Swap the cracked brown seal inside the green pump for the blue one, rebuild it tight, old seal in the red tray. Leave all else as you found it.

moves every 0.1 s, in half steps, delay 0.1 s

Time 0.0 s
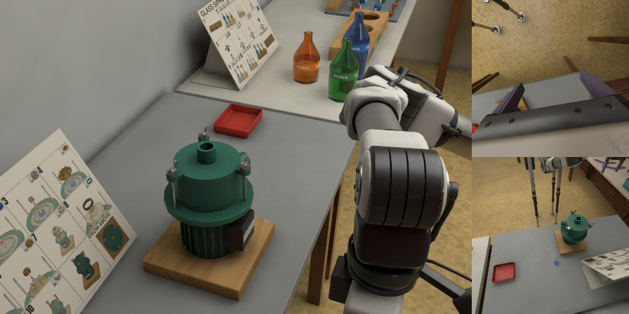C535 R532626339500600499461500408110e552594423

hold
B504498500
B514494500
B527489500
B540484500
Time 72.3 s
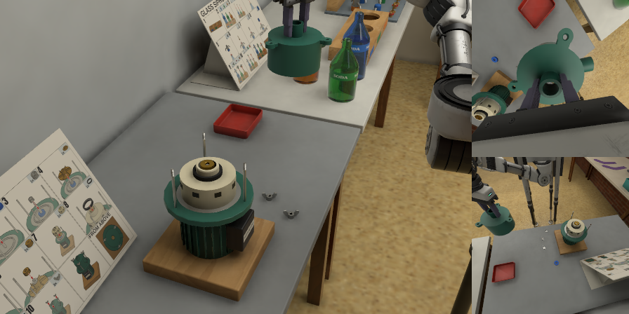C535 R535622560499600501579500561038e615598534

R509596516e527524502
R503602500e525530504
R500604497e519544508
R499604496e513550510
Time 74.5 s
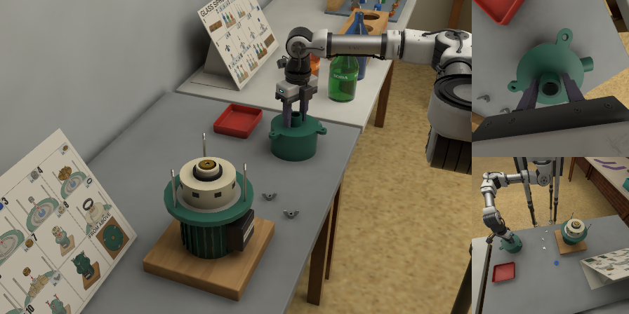C535 R538688565500600500580500561055e624627538

hold
hold
hold
R500482500
R500460500500494500500
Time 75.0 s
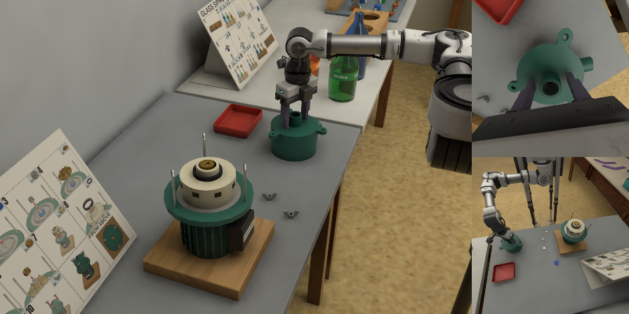C535 R538688565500600501579500561062e624627539

R501436502500468500500
R501420502499440498496
R500414500499422498500
R498412501500416500500
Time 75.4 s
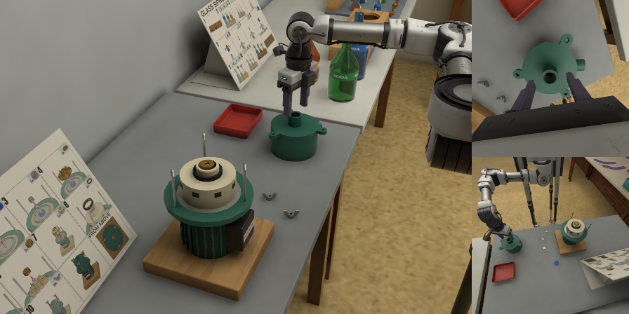C535 R538676565500600501564500577062e624621538

R498412501500414500500
R496414495499414498500
R492418486499414498500
R487422472500414500500e487454492
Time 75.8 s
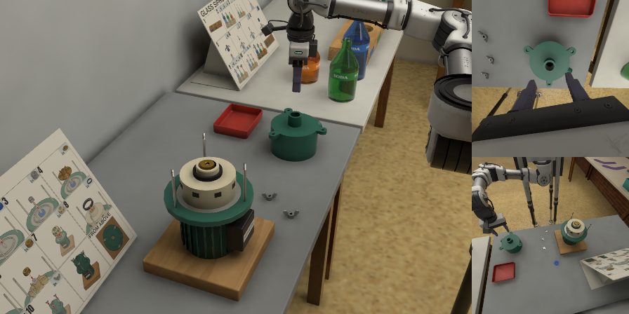C535 R537657565499600501506499600058e622614537

R475432454500416500500e484456492
R464444432500422500500
R455464417499438498500
R450482407499452498500
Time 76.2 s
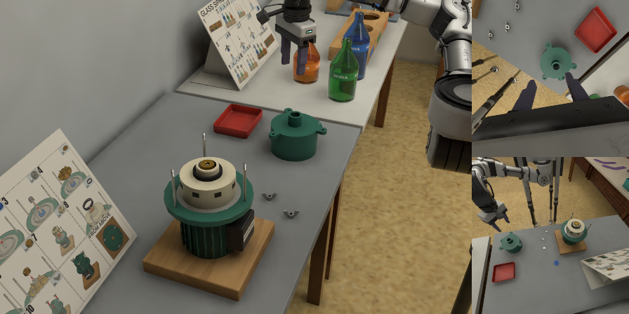C535 R532642555499600500447499585058e619606536

R448494401500462500500
R447498403498466501500
R447500403498468501500
R447502403500468500500
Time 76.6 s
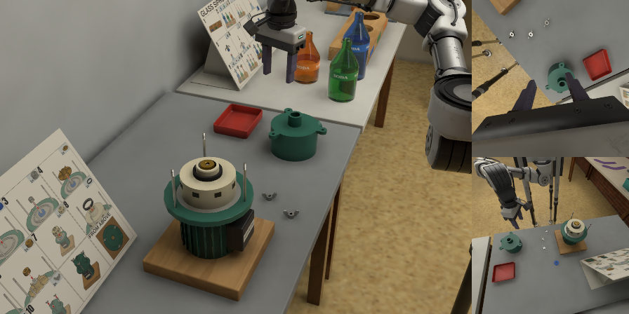C535 R521640535499600500423499564058e609604537

R448500401500468500500
R448498401498468501500
R449500403498468501500
R448500404500468500500
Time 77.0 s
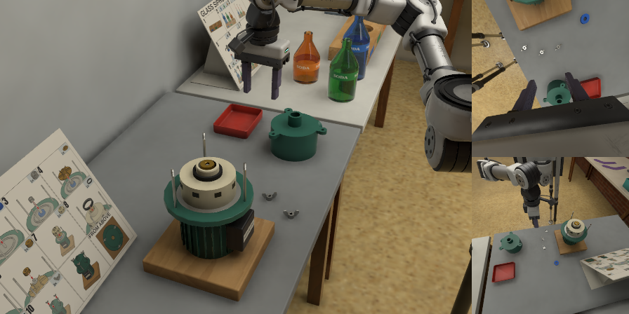C535 R510640514499600500410499544058e595603537

R447500403499468498500
R447500403499468498500
R448500401498468501500
R448500401498468501500
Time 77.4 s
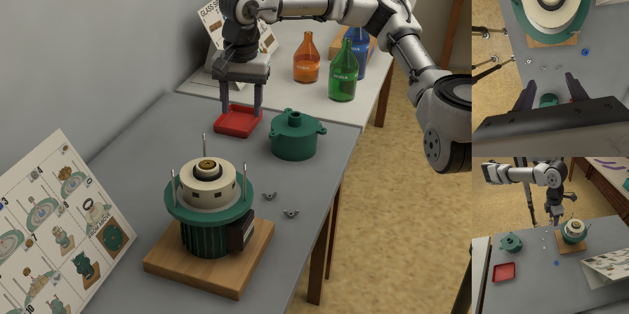C535 R499640493500600500402500521058e577601534

R448500401500468500500
R448502404500468500500
R455514417498472501500
R465526434498478501500
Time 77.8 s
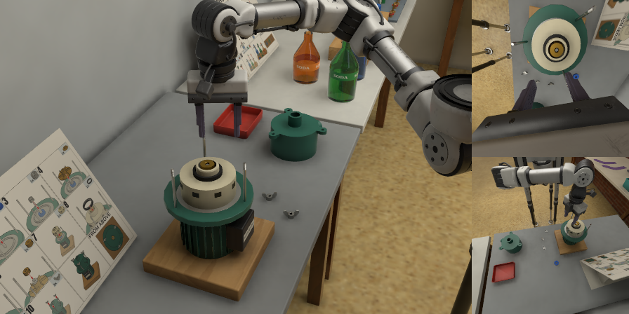C535 R488640472500600500400500498058e558600526

R482534463501488502500
R493534488501496502500
R499522498
hold
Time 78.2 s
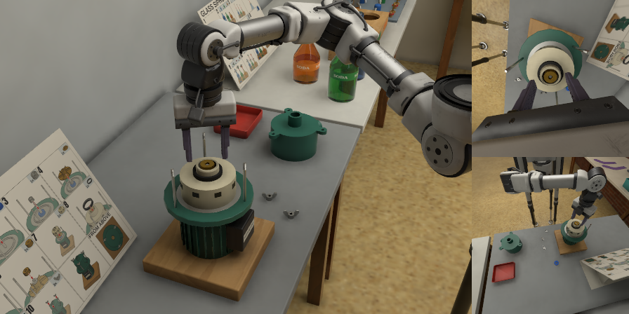C535 R483646463500600500401500487058e550603522

R501502502
hold
R500502500
R500510500
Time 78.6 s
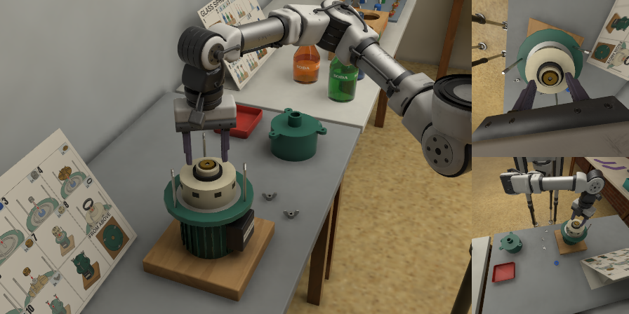C535 R483648463500600500401500487058e550603522

R502518499
R500522500
R500520500
R500512500
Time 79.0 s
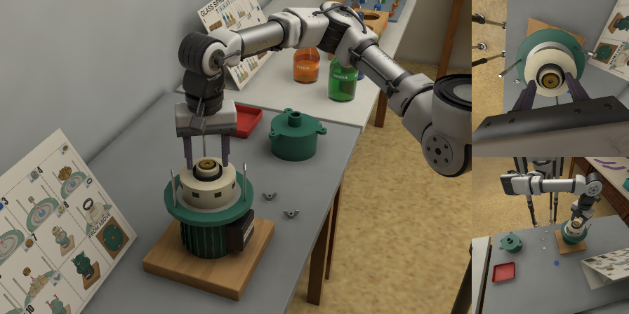C535 R483651463500600500401500487058e550605523

hold
hold
R500500500500500500460
R500500500500500500460
R500500500500500500460
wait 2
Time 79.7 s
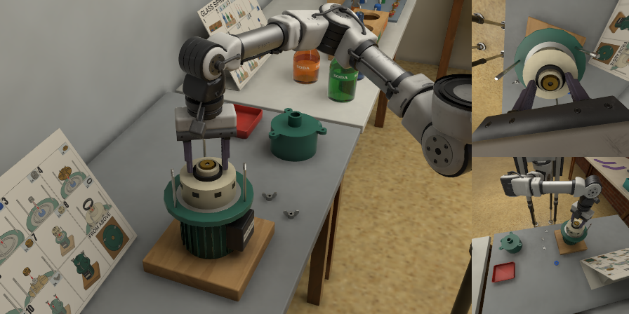C535 R483652463499600500401499487058e550606523

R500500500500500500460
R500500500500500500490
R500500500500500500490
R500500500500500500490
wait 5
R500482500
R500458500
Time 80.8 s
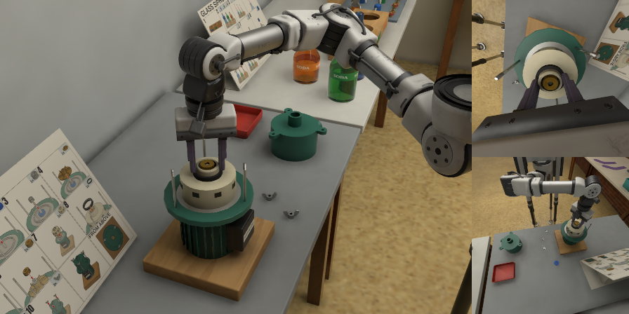C535 R483652463499600500401499487045e550606523

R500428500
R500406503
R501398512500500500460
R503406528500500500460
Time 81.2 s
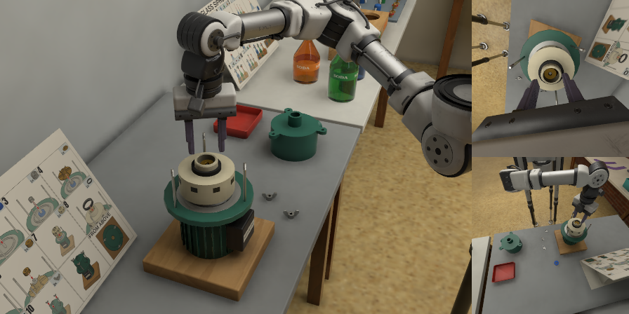C535 R483639463499600500401499487042e551599521

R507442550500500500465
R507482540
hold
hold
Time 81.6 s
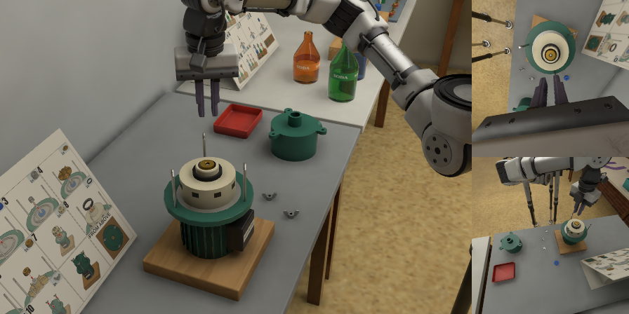C535 R485626470499600499401499487007e555595521

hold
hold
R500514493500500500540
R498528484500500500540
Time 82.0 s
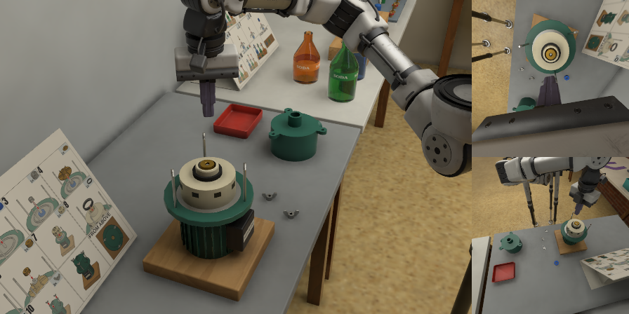C535 R485626470499600499401499487000e555595521

R495548474500500500540
R493562468500500500540
R496570471500500500540
R497566480498500501540
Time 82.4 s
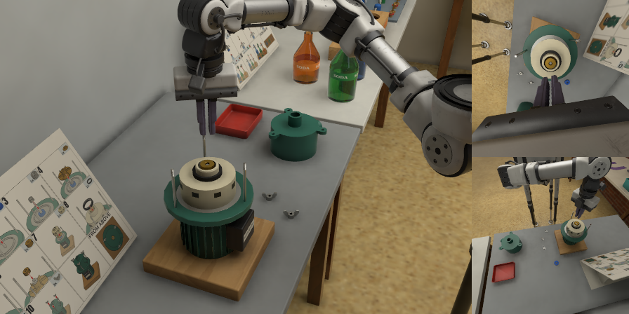C535 R484635465499600500401499487013e552598521

R498552491498500501530
R500536497
R500520500
hold
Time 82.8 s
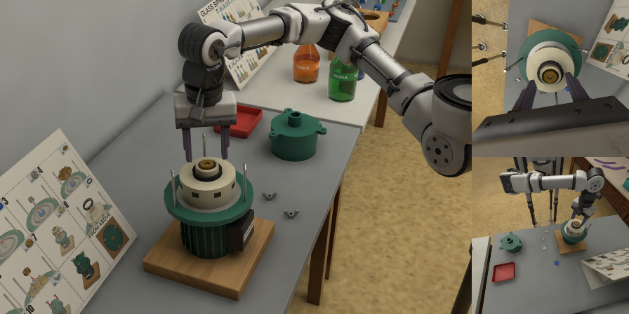C535 R483647463499600499401499487058e550603522

R500500500
hold
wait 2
R500510500
R500520500
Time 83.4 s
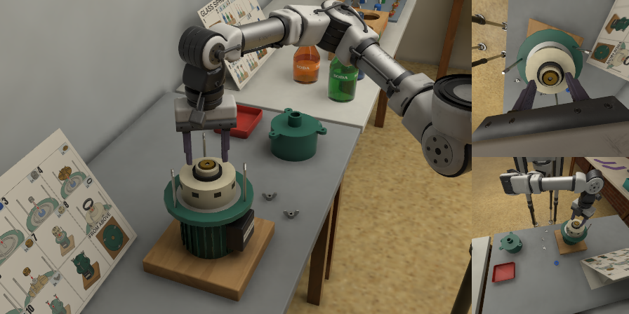C535 R483648463499600499401499487058e550604523

R500524500
R499520498
hold
hold
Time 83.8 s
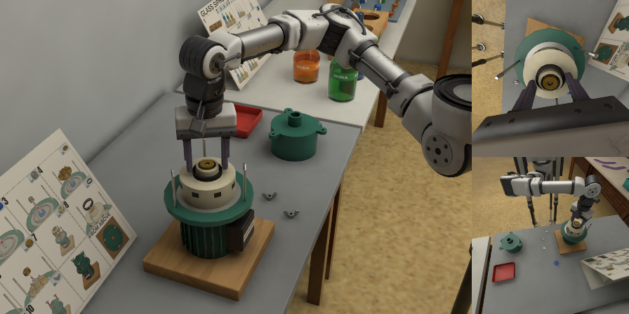C535 R483652463499600499401499487058e550606523

R500500500500500500460
R500500500500500500460
R500502500500500500460
hold
R500500500500500500460
R500500500500500500490
